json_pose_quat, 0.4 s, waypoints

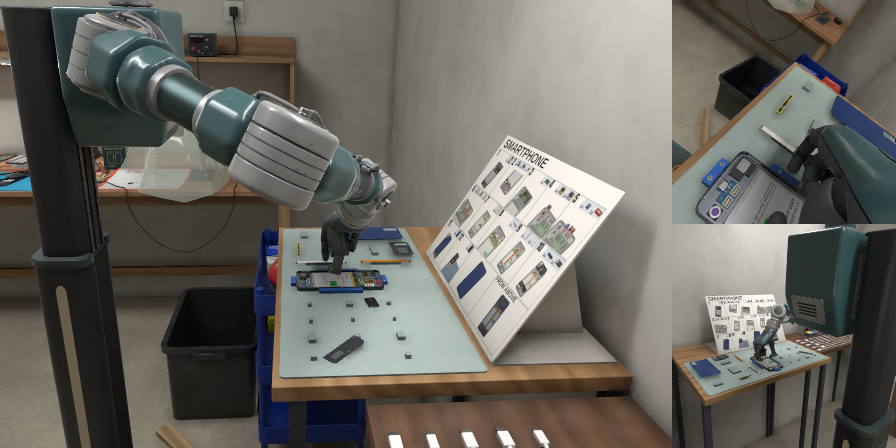R 382 -28 878, -15 -2 -99, -13 99 0, 24, tips 16 19 107, 16 74 108, 7 44 74, -10 41 66, -21 39 60. Base. Camera 308 -979 1306, 9 94 -33, 100 -8 2
{"arm": {"position": [0.382, -0.028, 0.878], "rotation": [0.074, 0.065, -0.995, 0.004], "gripper": 0.024, "thumb": [0.016, 0.019, 0.107], "index": [0.016, 0.074, 0.108], "middle": [0.007, 0.044, 0.074], "ring": [-0.010, 0.041, 0.066], "little": [-0.021, 0.039, 0.060]}, "base": [0.000, 0.000, 0.000]}

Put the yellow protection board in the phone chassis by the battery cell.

{"arm": {"position": [0.354, 0.044, 0.878], "rotation": [0.050, 0.400, -0.915, 0.015], "gripper": 0.008, "thumb": [0.017, 0.030, 0.107], "index": [0.018, 0.062, 0.108], "ring": [-0.010, 0.040, 0.065], "little": [-0.021, 0.039, 0.059]}}
